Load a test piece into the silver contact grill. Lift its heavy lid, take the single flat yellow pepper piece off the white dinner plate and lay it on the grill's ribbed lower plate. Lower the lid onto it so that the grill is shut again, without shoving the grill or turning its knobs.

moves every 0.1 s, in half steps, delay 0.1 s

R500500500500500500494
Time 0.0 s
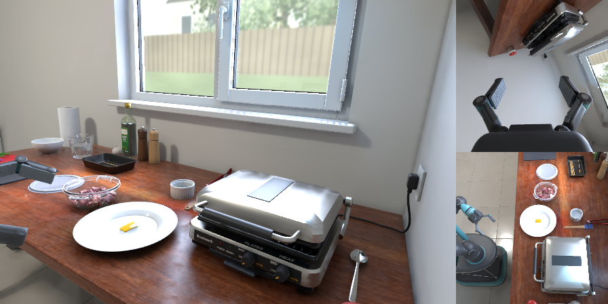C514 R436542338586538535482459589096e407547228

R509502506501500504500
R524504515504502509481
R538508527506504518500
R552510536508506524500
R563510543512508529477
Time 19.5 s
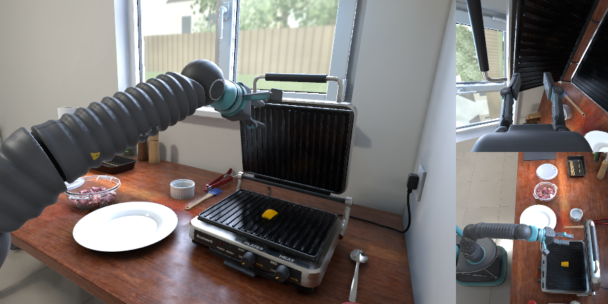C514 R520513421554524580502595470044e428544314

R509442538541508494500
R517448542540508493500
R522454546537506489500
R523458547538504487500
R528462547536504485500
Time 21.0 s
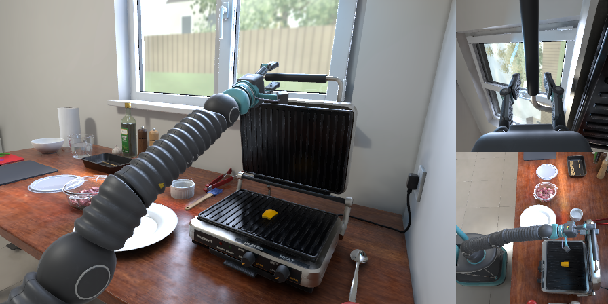C514 R531491443558462572520592532044e446568340

R500500500500500500460
hold
R500500500500500500460
R499498498500500500470
R499498498
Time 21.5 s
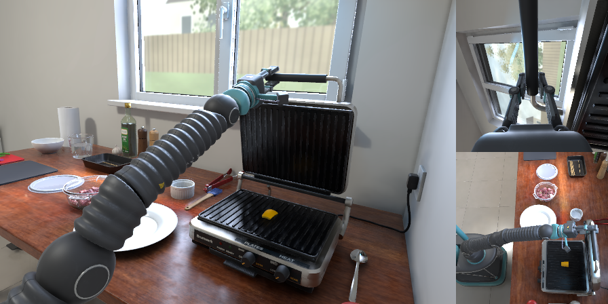C514 R531492443558462572520592532020e446568340

hold
R498498497
R493502488494500502500
R486506475486500508500
R476512458478500514500
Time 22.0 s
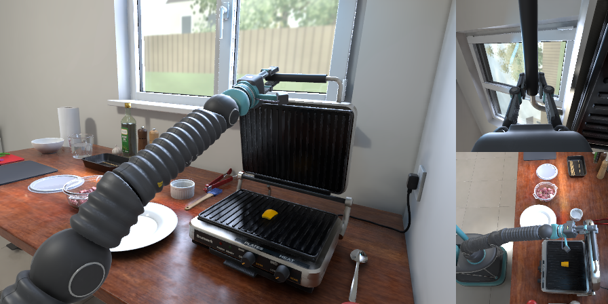C514 R530492442558464573519593531020e441561335

R467518447472500516500
R462524441469500519500
R462528441466500521500
R462532441466500521500
R462534441467500520500
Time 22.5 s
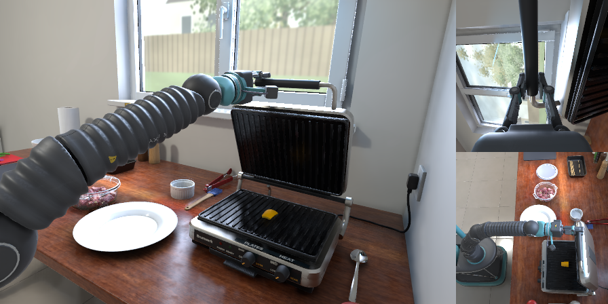C514 R521498428562494578504600505020e427544316

R462538441469500521500
R461542439469500521500
R461544439469500521500
R461548439467500520500
R461554439467500520500
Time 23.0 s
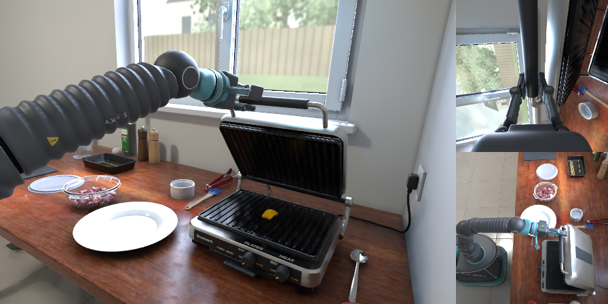C514 R511510412560526576486596478020e417538304

R462560441467500520500
R464568442467500523500
R463576445466500521500
R464584447466500521500
R468590451469500521500
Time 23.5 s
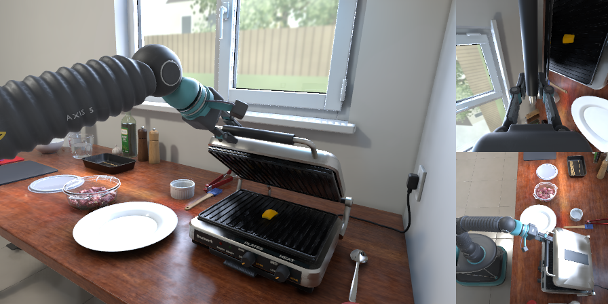C514 R502529397553556564470583452020e410535295

R473594458470500520500
R475596464472500519500
R481592472476502515500
R486582478481502512500
R489564486486500511500
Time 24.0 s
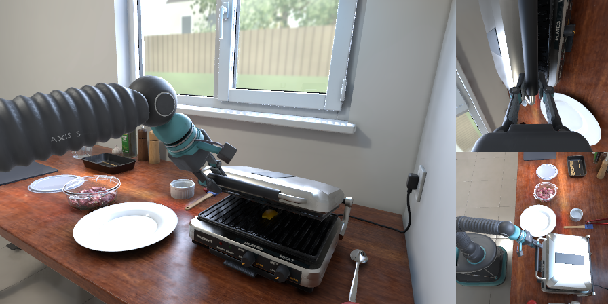C514 R496554388544576549459565436020e406534291

R493550490489500508500
R495536494
R498526497495500504500
R498516497
R499512498498500504500
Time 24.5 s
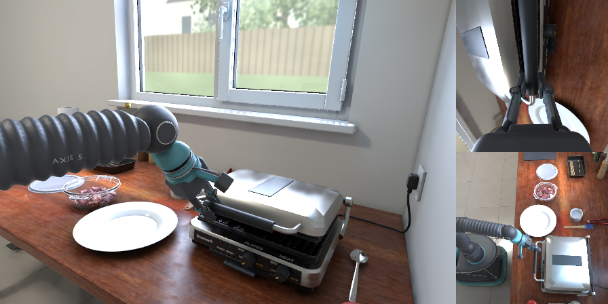C514 R494565386540580544457559431020e405534290

R499510498
R499510498
R499508498
R499506498
R499504498497500502500
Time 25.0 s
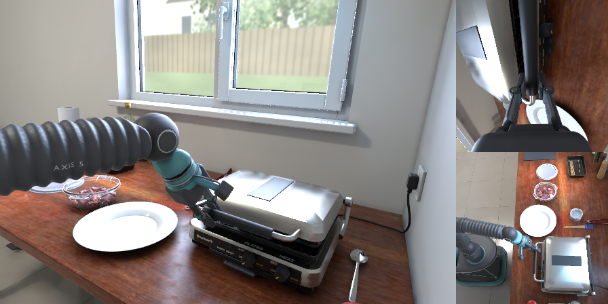C514 R494568385540581544457559432020e405534290

hold
hold
R499500498498500501530
hold
hold
hold
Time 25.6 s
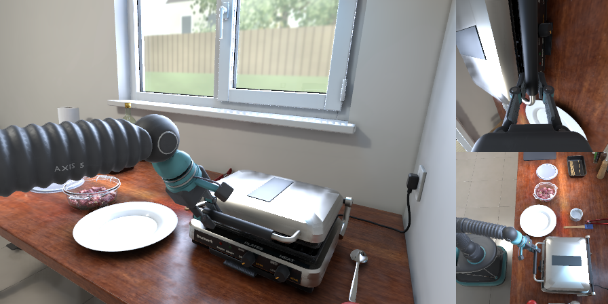C514 R494569385539581543457558431026e405534290

hold
hold
R495490496
R488472487
R476450475
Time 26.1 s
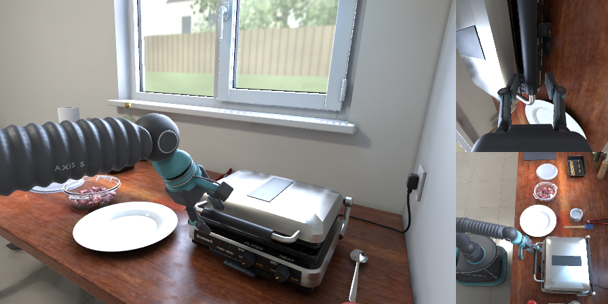C514 R493567385539581543456557431050e404533289

R469434466
R467430463
R468434464
R474446472
R481460479
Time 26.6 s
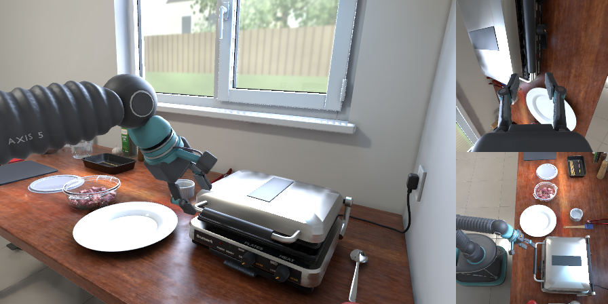C514 R485550376539581543456558431050e399533283

R490476487
hold
hold
hold
hold
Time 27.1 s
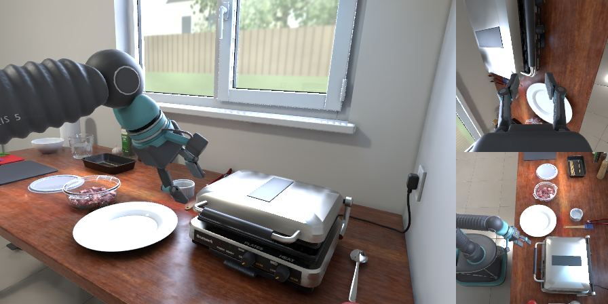C514 R483546374539581543456557431050e398533283

hold
hold
hold
hold
hold
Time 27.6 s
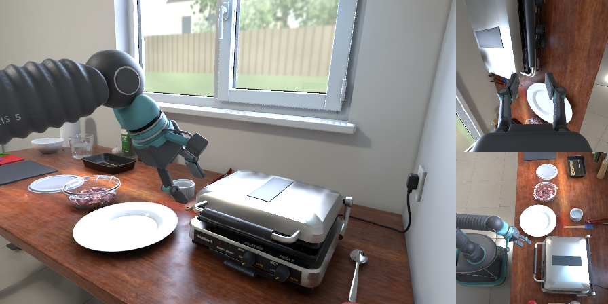C514 R483546374539581543456558431050e398533283

hold
hold
hold
hold
hold
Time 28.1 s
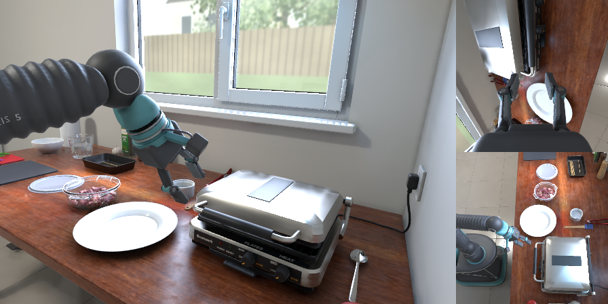C514 R483546374539581543456558431050e398533283

done
